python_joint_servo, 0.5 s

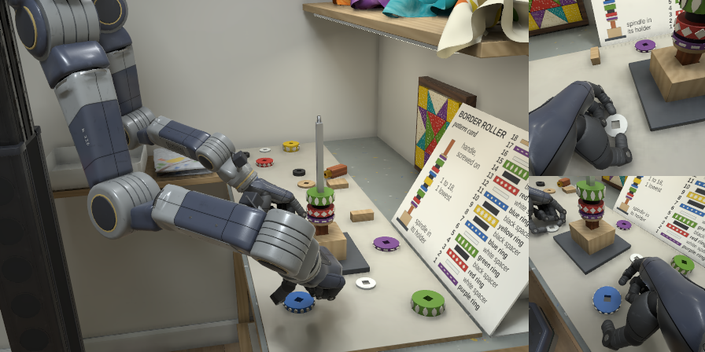R joints 50 28 -8 61 48 -100 -60, 419 -358 50, -24 41 -88, 87 50 0, 39, tips 15 10 115, 15 84 116, 6 44 74, -10 41 66, -21 39 59. L joints 26 11 -77 82 -17 -46 81, 442 -70 6, 8 -46 -88, -99 -17 0, 19, tips 17 -23 107, 17 -69 108, 7 -44 67, -10 -41 60, -21 -40 54. Torso joints 648. Base. Camera 290 -1111 544, 10 93 -35, 99 -13 -5
right.servo_j([0.881, 0.480, -0.142, 1.073, 0.837, -1.743, -1.045])
right.gripper.move(0.039)
right.move_thumb(0.015, 0.010, 0.115)
right.move_index(0.015, 0.084, 0.116)
right.move_middle(0.006, 0.044, 0.074)
right.move_ring(-0.010, 0.041, 0.066)
right.move_little(-0.021, 0.039, 0.059)
left.servo_j([0.455, 0.188, -1.342, 1.429, -0.291, -0.803, 1.414])
left.gripper.move(0.019)
left.move_thumb(0.017, -0.023, 0.107)
left.move_index(0.017, -0.069, 0.108)
left.move_middle(0.007, -0.044, 0.067)
left.move_ring(-0.010, -0.041, 0.060)
left.move_little(-0.021, -0.040, 0.054)
torso.move(0.648)
base.move(0.000, 0.000, 0.000)

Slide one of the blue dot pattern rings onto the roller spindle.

right.servo_j([0.882, 0.481, -0.142, 1.072, 0.837, -1.743, -1.046])
right.move_thumb(0.015, 0.010, 0.116)
right.move_index(0.015, 0.083, 0.116)
right.move_ring(-0.010, 0.040, 0.065)
right.move_little(-0.022, 0.039, 0.058)
left.servo_j([0.232, 0.380, -1.251, 1.592, -0.168, -1.112, 1.503])
left.gripper.move(0.015)
left.move_thumb(0.017, -0.025, 0.106)
left.move_index(0.017, -0.065, 0.107)
left.move_ring(-0.010, -0.042, 0.059)
left.move_little(-0.021, -0.041, 0.054)
